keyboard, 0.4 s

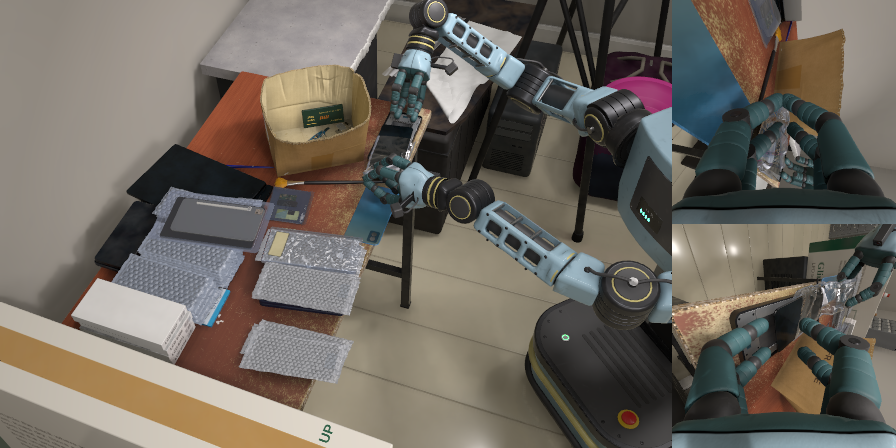R 94 1087 1235, -27 60 -75, -21 -80 -56, 31, tips 19 -23 131, 19 23 131, -19 24 131, -19 -24 131. L 25 1066 1026, -76 28 59, -15 -96 25, 0, tips 19 4 132, 19 -7 133, -19 -6 133, -19 10 133. Camera 1127, -4 76 65, 100 5 0

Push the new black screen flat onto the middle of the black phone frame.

R> d2 f1 w2 x1
